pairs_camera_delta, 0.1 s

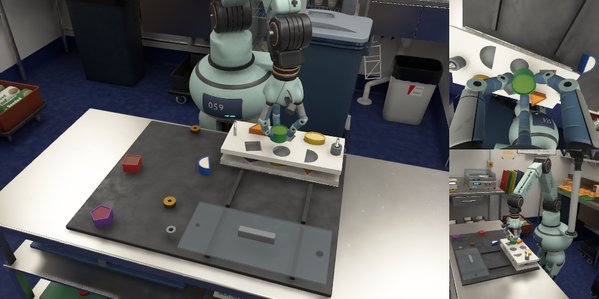R 137 -53 1008, -1 79 62, -90 -28 34, 39, tips 0 -29 146, 23 14 146, -23 14 146. Base. Camera 711, 0 -79 -61

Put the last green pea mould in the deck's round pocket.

position x=+11 y=+26 z=+13 rotation rx=-0.3 ry=+0.1 rz=-0.4 grip=-15 thumb thumb_x=+0 thumb_y=+11 thumb_z=-4 index index_x=-11 index_y=-8 index_z=-5 middle middle_x=+12 middle_y=-8 middle_z=-5
